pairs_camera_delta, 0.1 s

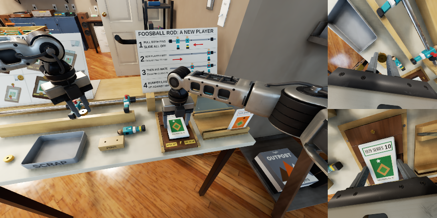R 51 60 553, 1 76 65, 99 -11 12, 79. L -281 6 456, 0 74 68, 68 -49 54, 24. Base. Head 7 42. Camera 457, 0 -74 -67

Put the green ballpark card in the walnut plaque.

R: position x=-1 y=+4 z=+3 rotation rx=-2.0 ry=+0.3 rz=-0.4 grip=-6 | L: position x=+0 y=+0 z=+0 grip=-11
